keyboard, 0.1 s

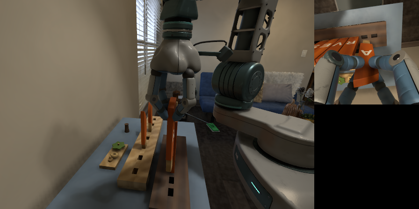R 37 139 336, -1 100 0, -87 -1 -50, 18, tips 0 -18 156, 18 0 156, 0 19 156, -19 0 156. Base. Camera 405, 1 34 94, 100 -1 0

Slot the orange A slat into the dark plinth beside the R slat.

> d2 f10 q1 x15
